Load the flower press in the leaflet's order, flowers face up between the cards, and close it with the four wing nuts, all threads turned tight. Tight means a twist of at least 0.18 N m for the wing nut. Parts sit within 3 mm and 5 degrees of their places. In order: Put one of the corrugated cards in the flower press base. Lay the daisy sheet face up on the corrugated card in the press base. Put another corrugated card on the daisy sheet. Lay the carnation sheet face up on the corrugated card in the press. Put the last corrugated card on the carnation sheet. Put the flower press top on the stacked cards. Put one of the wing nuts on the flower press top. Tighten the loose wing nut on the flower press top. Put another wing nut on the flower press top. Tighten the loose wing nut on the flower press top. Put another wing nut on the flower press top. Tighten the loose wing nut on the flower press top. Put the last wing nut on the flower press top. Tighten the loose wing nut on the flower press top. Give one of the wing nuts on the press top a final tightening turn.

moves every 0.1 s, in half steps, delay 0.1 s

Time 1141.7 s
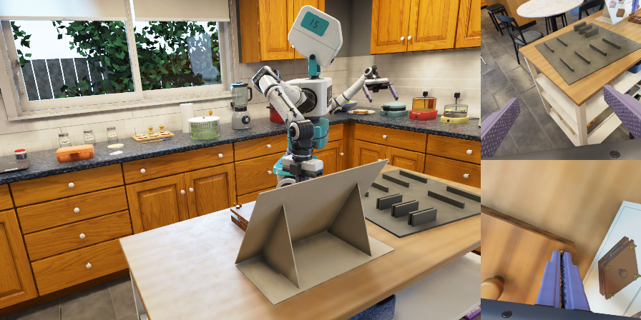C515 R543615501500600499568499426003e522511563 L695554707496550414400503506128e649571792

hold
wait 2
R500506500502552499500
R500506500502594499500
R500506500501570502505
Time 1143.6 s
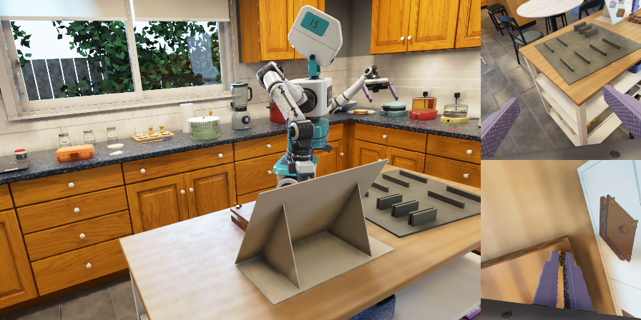C515 R543616501500600500503500400008e526508562 L695554707496550414400503506128e649571792

R500504500500504500518
hold
R500502500
hold
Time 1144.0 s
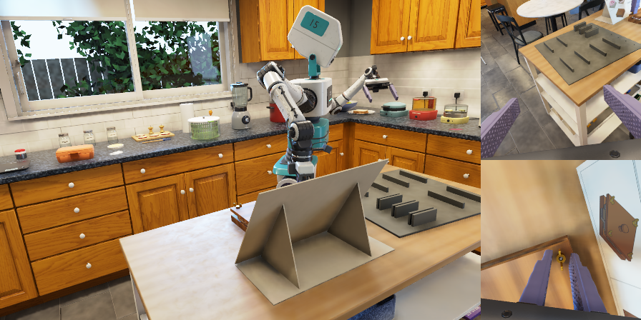C515 R543616501500600500502500400026e526508562 L695554707496550414400503506128e649571792

R500494500
R500480500
R501466502500492500500
R505454504500478500500
R513458506502456499504
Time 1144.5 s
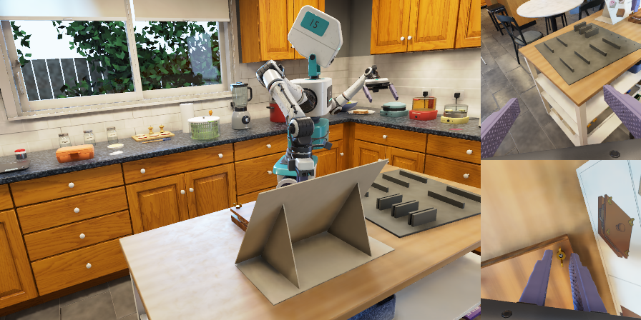C515 R543612501500600500504500400026e525506563 L695554707496550414400503506128e649571792

R518474510502428499500
R523492514500410500500
R526498515500400500500
R527500514500396500500
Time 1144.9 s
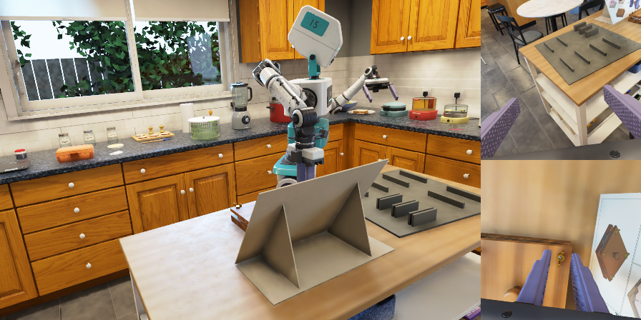C515 R547606503500600500559500420030e521506566 L695554707496550414400503506128e649571792

R527502514501396502500e491510501
R528502515501396502500
R527502516500396500500
R526502515500396500500
